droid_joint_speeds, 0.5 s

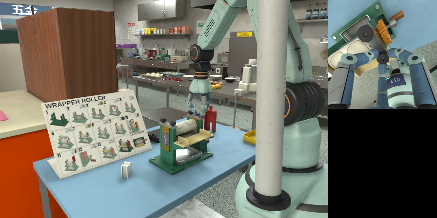R joints 12 13 121 1 42 136, 387 -85 199, 0 0 -100, -86 -52 1, 22, tips 0 -17 147, 17 10 147, -18 11 147. Torso joints 310. Base. Camera -286 672 501, 74 -61 -27, -64 -77 0

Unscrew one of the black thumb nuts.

[0.00, 0.00, 0.00, 0.00, 0.00, 0.00, 0.96, 0.000, 0.006, -0.002, -0.010, -0.003, -0.005, 0.009, -0.006, -0.003, 0.000, 0.000, 0.000, 0.000]
